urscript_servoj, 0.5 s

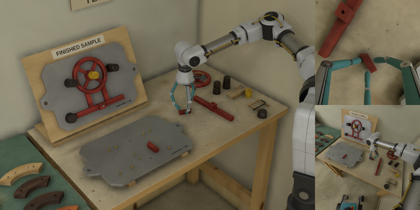R joints 107 43 -116 97 98 -73 -27, 628 -254 24, 0 -1 -100, 23 97 -1, 39, tips 0 -26 200, 23 13 200, -22 12 200. Torso joints 329. Base. Camera -137 1221 1141, 44 -71 -55, -86 -51 -2
servoj([1.8679, 0.7583, -2.0211, 1.6909, 1.7120, -1.2815, -0.4704])
rq_move(198)
set_thumb([0.000, -0.026, 0.200])
set_index([0.023, 0.013, 0.200])
set_middle([-0.022, 0.012, 0.200])
set_torso([0.329])
set_base([0.000, 0.000, 0.0000])

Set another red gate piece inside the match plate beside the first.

servoj([1.8544, 0.7551, -2.0307, 1.6884, 1.7001, -1.2626, -0.4681])
rq_move(201)
set_thumb([0.000, -0.024, 0.200])
set_index([0.021, 0.012, 0.200])
set_middle([-0.021, 0.012, 0.200])
set_base([0.000, 0.000, 0.0001])
